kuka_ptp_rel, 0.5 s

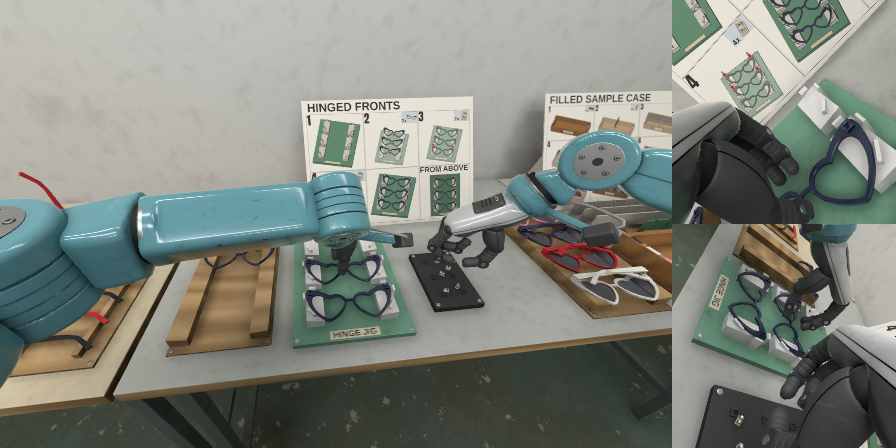R joints 117 76 -93 114 110 -61 -26, 494 -281 75, 0 0 -100, 49 87 0, 4, tips 18 33 106, 18 61 108, 6 44 75. L joints 110 -1 -92 85 55 -81 82, 578 -100 39, 3 0 -100, -99 15 -3, 24, tips 15 -27 125, 21 -66 125, 4 -66 126. Torso joints 148. Base. Camera 228 -18 393, 79 -16 -60, -20 -98 0

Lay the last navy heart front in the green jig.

R: PTP_REL {A1 -0.06, A2 0.00, A3 -0.04, A4 0.01, A5 -0.03, A6 0.06, A7 -0.01}
R: GRIP(4.6)
L: PTP_REL {A1 0.92, A2 16.53, A3 1.48, A4 5.73, A5 3.58, A6 5.11, A7 -11.45}
L: GRIP(23.2)
